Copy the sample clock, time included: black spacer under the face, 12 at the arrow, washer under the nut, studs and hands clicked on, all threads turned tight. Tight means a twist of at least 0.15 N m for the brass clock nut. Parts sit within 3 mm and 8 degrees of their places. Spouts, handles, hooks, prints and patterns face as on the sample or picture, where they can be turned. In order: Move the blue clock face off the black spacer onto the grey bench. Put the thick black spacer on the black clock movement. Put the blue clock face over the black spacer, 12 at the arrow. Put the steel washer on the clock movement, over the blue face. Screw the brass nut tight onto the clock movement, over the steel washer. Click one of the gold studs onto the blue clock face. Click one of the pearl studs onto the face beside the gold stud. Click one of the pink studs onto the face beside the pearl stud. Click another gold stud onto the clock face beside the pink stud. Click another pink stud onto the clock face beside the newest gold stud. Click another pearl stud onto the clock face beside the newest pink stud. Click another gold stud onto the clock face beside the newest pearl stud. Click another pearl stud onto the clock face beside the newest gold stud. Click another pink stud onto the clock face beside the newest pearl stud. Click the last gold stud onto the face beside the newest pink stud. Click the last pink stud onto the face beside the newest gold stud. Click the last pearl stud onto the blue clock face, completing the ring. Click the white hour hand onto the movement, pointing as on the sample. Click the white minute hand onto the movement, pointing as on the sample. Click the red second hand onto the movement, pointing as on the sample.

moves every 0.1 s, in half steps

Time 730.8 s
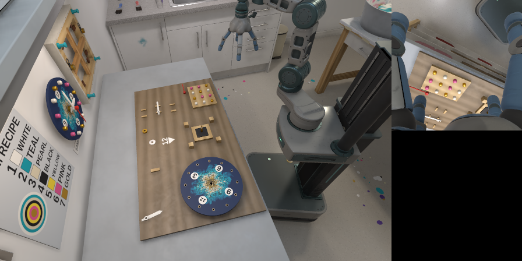C551 R548648508500600500491500400161t500407658i593500658m500593658r407500658e605592467

hold
E498490
E493466
E487438
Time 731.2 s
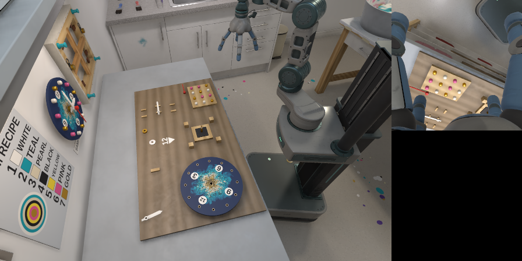C551 R548648508500600500491500400161t500407658i593500658m500593658r407500658e605592467

E483422
E485428
E490453
hold
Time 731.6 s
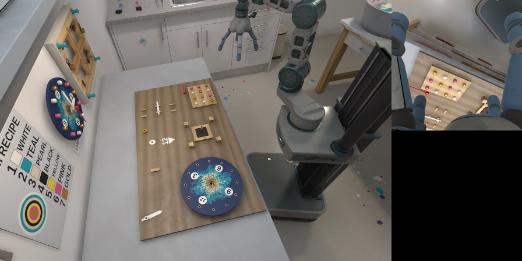C551 R548648508500600500491500400161t500407658i593500658m500593658r407500658e605592467

hold
hold
hold
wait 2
B499500501
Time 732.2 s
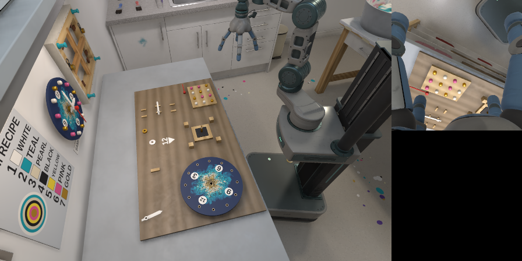C551 R548648508500600500491500400161t500407658i593500658m500593658r407500658e605592467

B494500508
B485500521
R502498498 B475499536
B466498549
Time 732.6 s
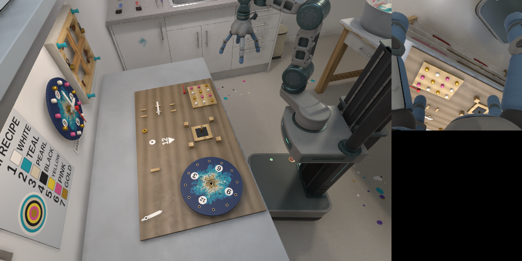C551 R550648500500600500499500400161t500407658i593500658m500593658r407500658e609592465

R500498498 B458498558
B452497565
B448497570
B447496573
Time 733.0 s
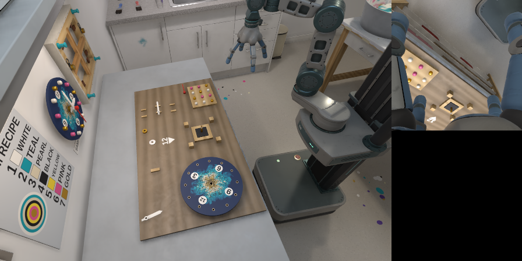C551 R557648481500600500519500402161t500407658i593500658m500593658r407500658e621592459

R500500500 B447496572
B449497569
B454497561
B460498554
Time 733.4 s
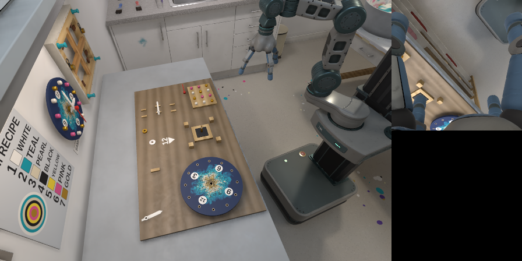C551 R568648463500600500539500408161t500407658i593500658m500593658r407500658e636592455

B468498544
B476499531
R499502502 B486499518
B495499504
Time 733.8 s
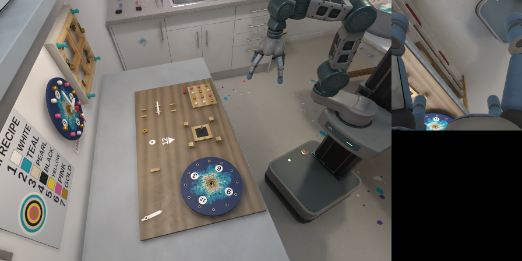C551 R574648458500600500546500411161t500407658i593500658m500593658r407500658e644592454

B500499491
B501499479
R501500503 B501499466
B500499455
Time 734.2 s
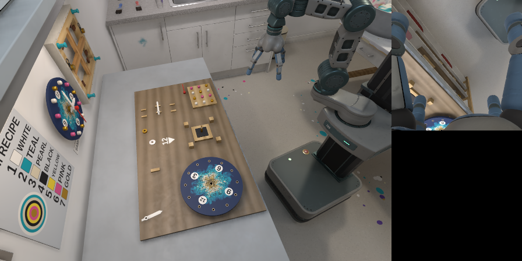C551 R575648465500600500541500409161t500407658i593500658m500593658r407500658e645592457

B500499445
R501500503 B500499437
B500499430
B500499426
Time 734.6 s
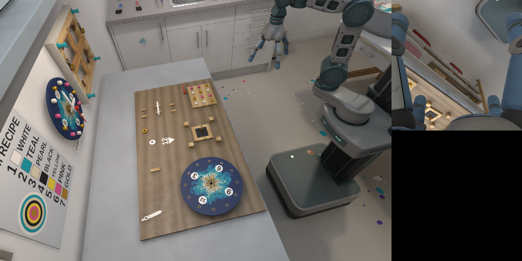C551 R585648490500600500521500402161t500407658i593500658m500593658r407500658e650592466

B500499424
R500500500 B500499424
B499499426
B499499430
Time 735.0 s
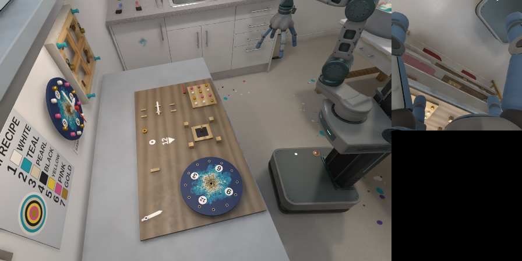C551 R600648513500600500498500400161t500407658i593500658m500593658r407500658e659592475

B499499436
B500499444
B500499454
B499499466
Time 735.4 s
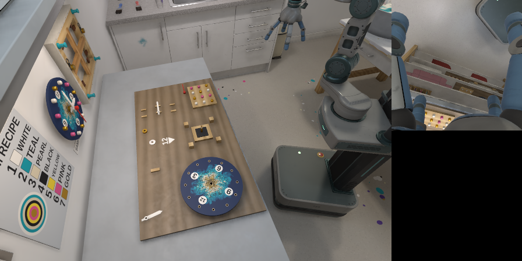C551 R614648527500600500482500402161t500407658i593500658m500593658r407500658e666592481

B499499478
R500498498 B499499489
R497500497
hold
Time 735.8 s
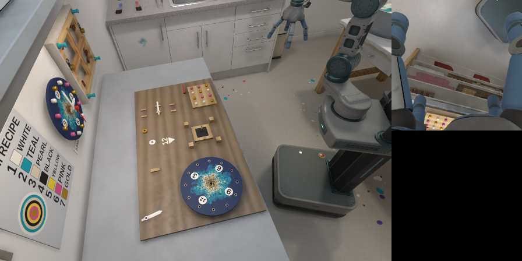C551 R617648529500600500479500402161t500407658i593500658m500593658r407500658e669592482

R500498500
hold
hold
hold
R485504481500510500500t500509500i491500500m500491500r509500500e510500498 B500500500
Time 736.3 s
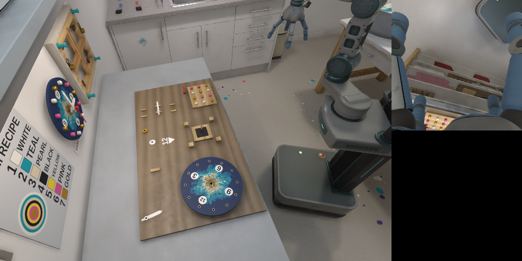C551 R617648529500600500479500402161t500407658i593500658m500593658r407500658e669592482

R471510460500522500500t500512500i488500500m500488500r512500500e512500489
R457514435500534500500t500511500i489500500m500489500r511500500e501498479
R445516421500544500500t500511499i490500499m500490499r510500499e488498476
R437518413500548500500t500511500i489500500m500489500r511500500
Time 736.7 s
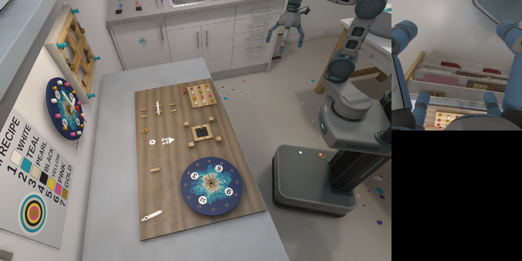C551 R608651517500600500457500410141t500421658i580500658m500580658r420500658e669592478

R438520411500550500500t500511500i489500500m500489500r511500500
R438522409500550500500t500512500i489500500m500489500r511500500
R436522409500550500500t500511500i489500500m500489500r511500500
R436520411498550500500t500511500i489500500m500489500r511500500
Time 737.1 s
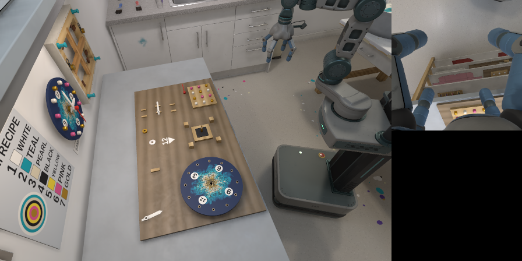C551 R595655498500600501427501431113t500436658i567500658m500567658r433500658e663592474

R436520411498550500500t500512500i489500500m500489500r511500500
R438520411498550500500t500512500i489500500m500489500r511500500
R436520411500550500500t500512500i488500500m500488500r512500500
R436520411500550502500t500512500i488500500m500488500r512500500
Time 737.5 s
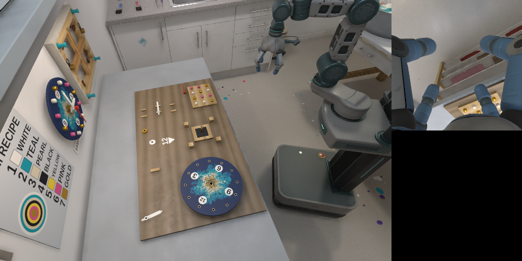C551 R582660479501600500407501462085t500450658i554500658m500554658r446500658e653592469

R436522411499550502500t500512500i488500500m500488500r512500500
R438520411498550500500t500513500i487500500m500487500r513500500
R438520412498548500500t500512500i487500500m500487500r513500500
R437520413489544499500t500506500i487500500m500487500r513500500
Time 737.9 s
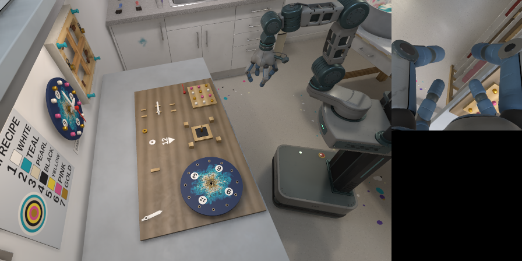C551 R569664460501600500400501497055t500466658i540500658m500539658r461500658e640592462

R437520415478538495500t500504500i494500500m500494500r506500500
R439522421471532493500i498500499m500498499r502500499
R439522421467530492500t500506498i493500497m500493497r507500497
R440520420463530493500t500501500i497500500m500497500r503500500
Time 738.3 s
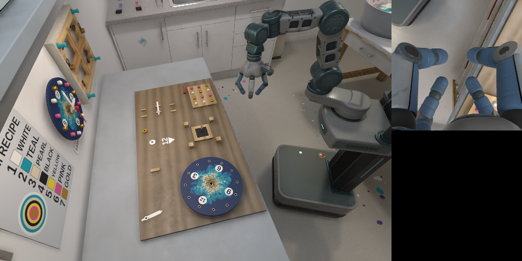C551 R555668442503598483403507522043t500470657i532500657m500532657r468500657e621595459

R443520422461530493500t500499500
R443522422463530491500i501500501m500501501r499500501
R440522420463528491500e423546507
R440522418463528493500e436546506
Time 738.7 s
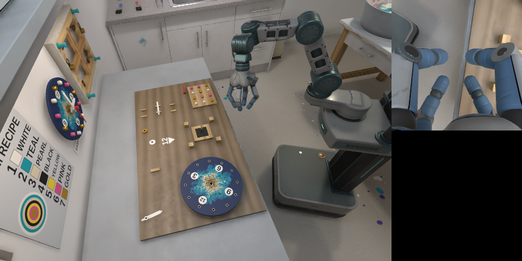C551 R543673424503591458410521538042t500470657i530500657m500530657r470500657e603604458

R441520422463530493500e448540499
R440520420463530493500e455538493
R438522419463530493500
R439522421463530493500
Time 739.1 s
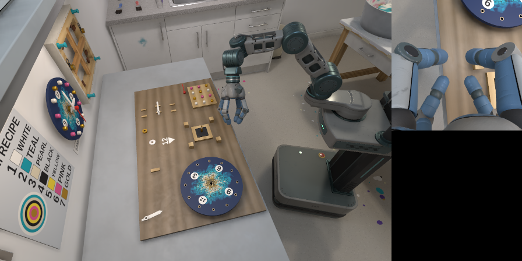C551 R531677406497577436421538549042t500470657i531500657m500530657r470500657e593612456

R439520421466530494500
R438522419466530494500
R442526420466530494500
R452546432472524495500
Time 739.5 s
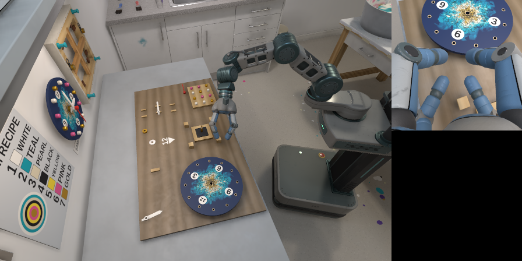C551 R518681388487560421435555553042t500470657i531500657m500530657r470500657e585620451

R464562447481518499500
R477562465490510501500
R489550482
R497530495
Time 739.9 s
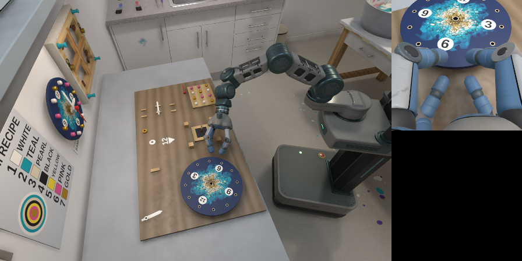C551 R513693379481553417440561552042t500469657i531500657m500530657r470500657e580628447

hold
hold
hold
hold
R499510490
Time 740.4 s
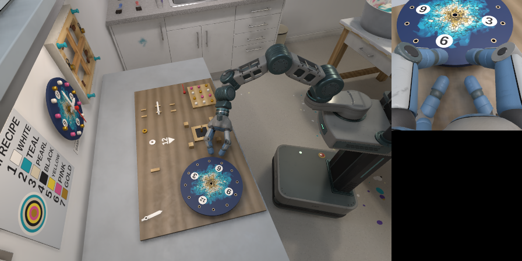C551 R513695379481553417440560552042t500469657i531500657m500530657r470500657e580628447

R498520478
R498520468
R495512466
R493504465
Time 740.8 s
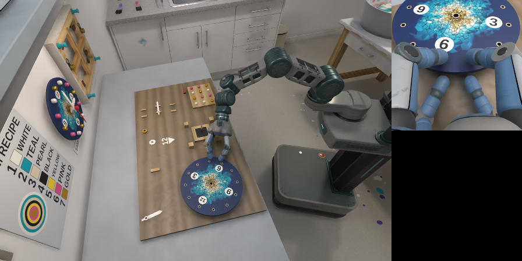C551 R512698374481553417440560552042t500470657i531500657m500530657r470500657e579630443

R493504465
R494504477
hold
Rm500502501r498500501
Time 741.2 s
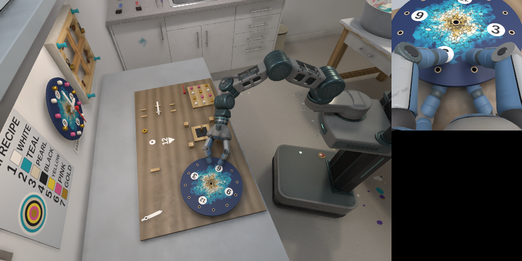C551 R511698369481553417440560553041t500470657i531500657m500529657r471500657e578631440

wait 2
Rt500505500i495500500
hold
Rt500505500i495500500
Rt500505500i495500500
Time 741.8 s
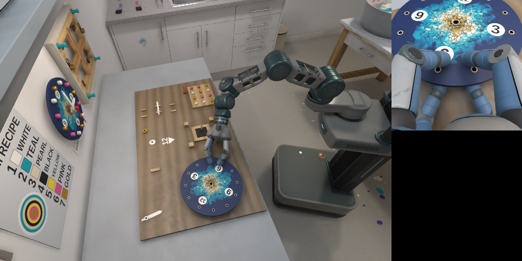C551 R511698369481553417440560553036t500475657i526500657m500529657r471500657e578631440

Rt500505500i495500500
Rt500505500i495500500
Rt500505500i495500500
Rt500505500i495500500
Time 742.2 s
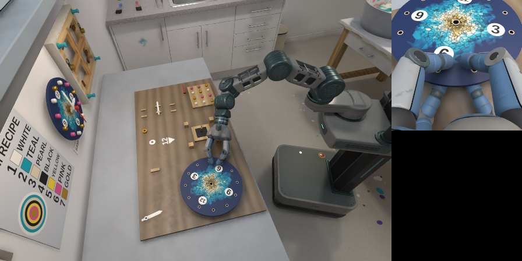C551 R511698369481553417440560553029t500481658i520500657m500529657r471500657e578631440

Rt500505500i495500500
Rt500505500i495500500
Rt500500499i495500500
Rt500500499i495500500m500501500
R500504498t500508496i490500494m500490496r510500496
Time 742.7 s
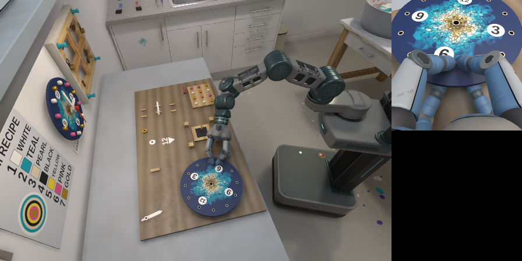C551 R511698369480553417440560552028t500484657i516500658m500530657r470500657e578631440

Rt500521489i472500481m500470485r530500485
Rt500530480i458500464m500455471r545500471
Rt500532477i456500460m500453466r547500466
Rt500531477m500456467r545500467
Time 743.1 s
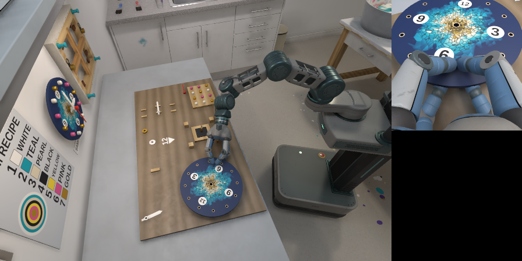C551 R511697368480550416439561550019t500487656i514500657m500524656r475500656e578632440

hold
hold
hold
hold
